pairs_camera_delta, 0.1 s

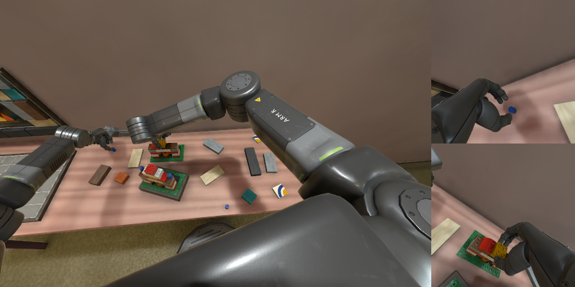R -239 -7 673, -1 60 80, -4 -80 60, 26, tips 16 26 124, 24 67 125, 7 67 125, -10 43 56, -22 41 51. L -519 8 750, 0 58 81, 38 75 -54, 29, tips 15 -25 124, 24 -69 126, 6 -69 125, -10 -41 66, -22 -39 60. Base. Head -20 54. Camera 664, 0 -59 -81

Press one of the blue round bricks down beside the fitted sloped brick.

R: position x=+2 y=+0 z=+1 grip=-15 thumb thumb_x=+2 thumb_y=+20 thumb_z=-6 index index_x=-1 index_y=-11 index_z=-3 middle middle_x=+0 middle_y=-10 middle_z=-4 ring ring_x=+0 ring_y=+0 ring_z=+0 little little_x=+0 little_y=+0 little_z=+0 | L: position x=+2 y=+0 z=+0 grip=-1 thumb thumb_x=+0 thumb_y=+0 thumb_z=+0 index index_x=+1 index_y=+0 index_z=+0 middle middle_x=+0 middle_y=+0 middle_z=+0 ring ring_x=+0 ring_y=+0 ring_z=+0 little little_x=+1 little_y=+0 little_z=-1 | base forward=+0 left=+0 turn_left=+0.0
